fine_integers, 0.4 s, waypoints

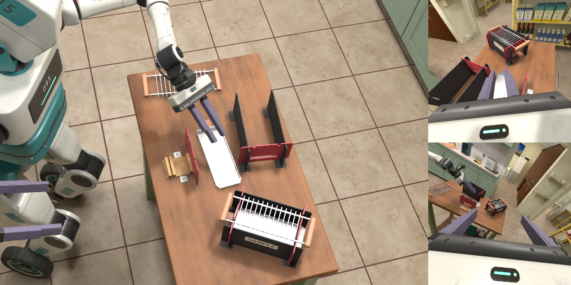R 337 -390 1267, 81 47 -35, 58 -75 32, 128. L 623 52 1012, 69 -45 -57, -55 -84 0, 25. Camera 757 -873 2529, -8 51 -86, 97 25 6
33678,-39002,126653,-22656,-10561,-17242,12800,62311,5185,101195,24685,-7375,12839,2467

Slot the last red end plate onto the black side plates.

33669,-38992,126683,-22680,-10537,-17256,12800,55296,3657,100944,21222,-12092,11026,2467
